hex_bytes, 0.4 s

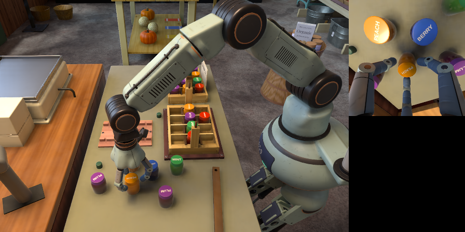R -124 660 518, 0 100 0, 56 0 -83, 51, tips 0 -34 147, 29 17 146, -29 17 146. Base. Camera 715, 1 63 78, 100 -1 0

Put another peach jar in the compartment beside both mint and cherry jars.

802804821800800800AE480083B7FD7C07E47FB83F7E47F9800800800
